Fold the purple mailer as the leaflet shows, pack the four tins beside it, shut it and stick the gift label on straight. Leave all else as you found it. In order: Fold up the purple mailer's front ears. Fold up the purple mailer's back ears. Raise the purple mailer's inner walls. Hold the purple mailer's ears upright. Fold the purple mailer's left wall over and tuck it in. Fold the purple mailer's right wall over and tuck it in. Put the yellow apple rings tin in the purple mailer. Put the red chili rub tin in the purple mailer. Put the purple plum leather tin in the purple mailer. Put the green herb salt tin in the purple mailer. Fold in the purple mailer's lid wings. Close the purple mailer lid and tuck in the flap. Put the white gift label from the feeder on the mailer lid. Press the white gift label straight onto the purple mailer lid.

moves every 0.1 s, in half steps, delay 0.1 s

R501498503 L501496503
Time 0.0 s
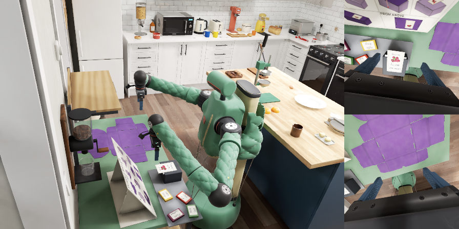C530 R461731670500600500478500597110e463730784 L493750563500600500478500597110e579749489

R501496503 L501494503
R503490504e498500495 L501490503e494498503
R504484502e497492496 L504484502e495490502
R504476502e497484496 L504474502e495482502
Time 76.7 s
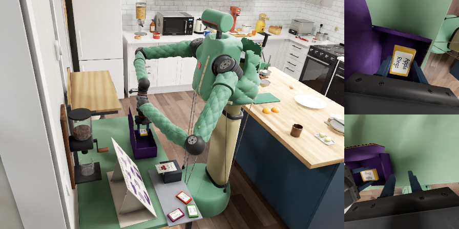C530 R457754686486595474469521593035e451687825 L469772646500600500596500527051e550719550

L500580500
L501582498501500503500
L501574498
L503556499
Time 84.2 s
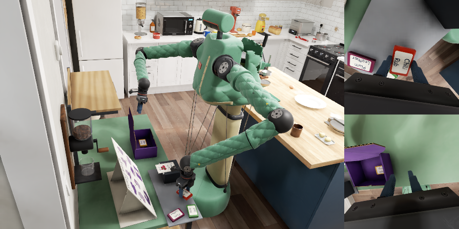C530 R457754686486595474469521593035e451687825 L538783521500600500569500573051e641656521

L465430565512512502500
L450454589515514501500
L441466598514516503500
L441476602509516505500
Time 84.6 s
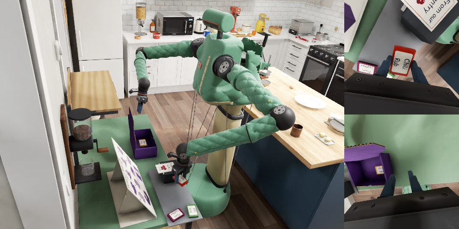C530 R457754686486595474469521593035e451687825 L530770535499600508574495567051e642653521

L443480603500514504500e450554492
L446484602491510504500e442564494
L440484609484510505500e430574495
L443490608482510504500e422580497
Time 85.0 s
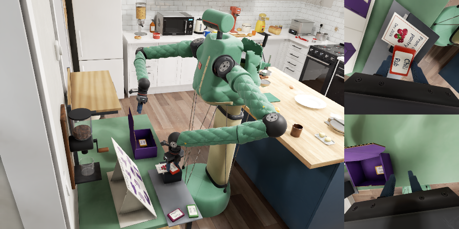C530 R457754686486595474469521593035e451687825 L518767555497600507580499560051e634662520

L444494602482508504500
L444496597485510503500
L443496599487512502500
L442496601491516500500
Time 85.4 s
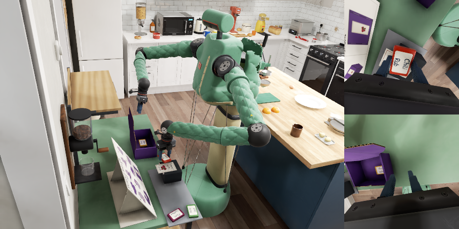C530 R457754686486595474469521593035e451687825 L506766575495600495584507553051e619677520

L442496601494516499500
L441498602497518496500
L441498602502518496500e388566531
L441498602502518496500
